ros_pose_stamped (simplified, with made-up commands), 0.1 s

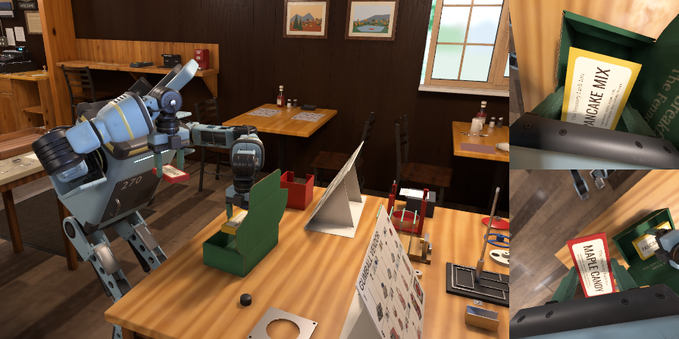R 451 -194 343, -1 0 -100, 30 95 -1, 57. L 574 12 120, 0 0 -100, 100 8 0, 94. Base. Camera 1255 -1023 759, -49 80 -34, 85 53 1
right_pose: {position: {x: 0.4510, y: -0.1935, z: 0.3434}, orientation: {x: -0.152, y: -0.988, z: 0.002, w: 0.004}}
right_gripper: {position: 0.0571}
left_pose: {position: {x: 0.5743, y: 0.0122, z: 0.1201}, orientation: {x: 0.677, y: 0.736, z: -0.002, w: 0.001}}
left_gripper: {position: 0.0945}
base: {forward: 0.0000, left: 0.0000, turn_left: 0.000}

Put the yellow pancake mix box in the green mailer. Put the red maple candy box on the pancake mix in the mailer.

right_pose: {position: {x: 0.4509, y: -0.1936, z: 0.3435}, orientation: {x: -0.152, y: -0.988, z: 0.002, w: 0.004}}
right_gripper: {position: 0.0439}
left_pose: {position: {x: 0.5730, y: 0.0095, z: 0.1101}, orientation: {x: 0.684, y: 0.730, z: -0.002, w: 0.001}}
left_gripper: {position: 0.0810}
